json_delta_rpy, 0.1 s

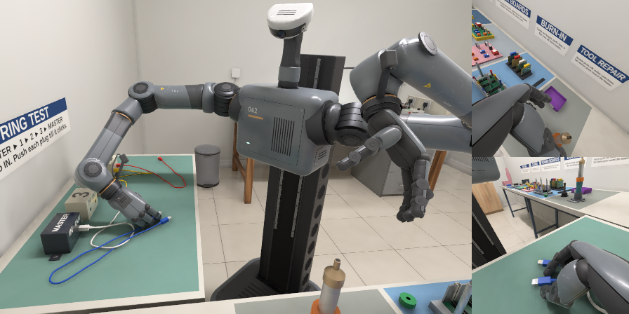R 422 -207 14, -62 -7 -78, 6 99 -14, 6, tips 17 30 124, 25 62 125, 6 44 75, -13 41 67. L 391 374 321, 78 -12 -62, 18 -90 40, 96, tips 17 13 122, 29 -106 123, 6 -107 125, -18 -107 121. Base. Camera 828 446 506, -72 -59 -36, -65 76 5

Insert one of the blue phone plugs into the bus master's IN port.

{"right": {"grip": 0.00, "thumb": {"thumb_x": 0.1, "thumb_y": 1.1, "thumb_z": 0.0}, "index": {"index_x": -0.2, "index_y": -2.8, "index_z": 0.1}}}
